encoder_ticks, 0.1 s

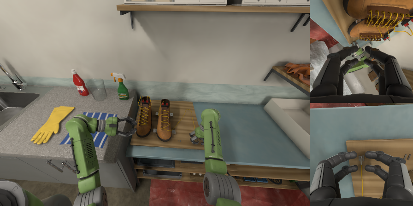R joints 7 -3 59 50 50 -134 -47, 533 -251 23, 1 0 -100, 1 100 0, 16, tips 18 -16 131, 18 16 131, -18 16 131, -18 -16 131. L joints 25 -6 35 98 121 -137 -134, 496 152 197, 35 -82 -45, 83 4 56, 14, tips 19 15 146, 18 -15 147, -18 -15 147, -18 15 146. Torso joints 668. Base. Camera 116 14 723, 74 4 -67, 6 -100 1
2133,2013,2723,2616,2617,521,1513,16,18,-16,131,18,16,131,-18,16,131,-18,-16,131,2335,1983,2445,3159,3424,487,521,14,19,15,146,18,-15,147,-18,-15,147,-18,15,146,668,0,0,2048

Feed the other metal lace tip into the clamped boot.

2136,2015,2716,2616,2618,527,1501,16,18,-17,131,18,15,131,-18,15,131,-18,-16,131,2335,1983,2445,3159,3424,487,521,14,19,14,147,18,-15,147,-18,-15,146,-18,14,147,668,0,0,2048
